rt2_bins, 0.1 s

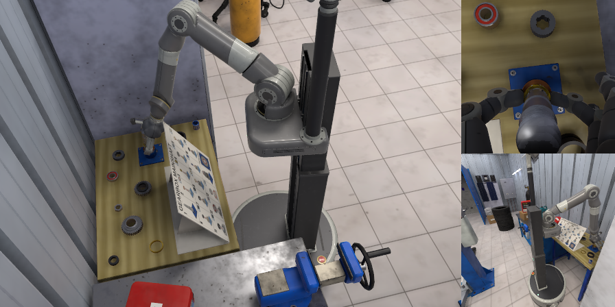R 612 -135 68, 39 0 -92, 1 -100 0, 34, tips 0 -32 158, 30 98 174, 0 26 160, -30 98 175. Base. Camera 199 1192 1513, 2 -65 -76, -100 3 -6

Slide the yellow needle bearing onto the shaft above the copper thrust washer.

0 128 128 130 128 128 128 196 128 127 128 128 128 128 128 130 128 128 128 128 128 128 128
